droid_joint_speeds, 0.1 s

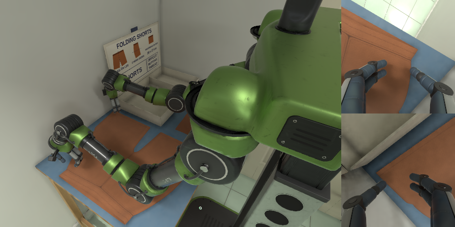R joints -13 47 55 -27 -72 -136, 768 -114 83, -1 0 -100, -87 49 1, 49, tips 0 -34 145, 12 32 147, -12 32 147. L joints 2 26 90 -13 -78 -161, 672 269 80, 0 0 -100, 92 39 -1, 49, tips 0 34 145, 12 -32 147, -12 -32 147. Torso joints 548. Base. Camera 29 505 822, 38 -66 -65, -85 -52 2

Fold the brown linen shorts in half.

[0.01, 0.25, -0.73, -0.12, 0.41, 0.27, 0.60, 0.000, 0.000, 0.000, 0.000, 0.000, 0.000, 0.000, 0.000, 0.000, 0.01, 0.01, -0.23, 0.01, 0.19, 0.01, 0.60, 0.000, 0.000, 0.000, 0.000, 0.000, 0.000, 0.000, 0.000, 0.000, 0.000, 0.000, 0.000, 0.00]
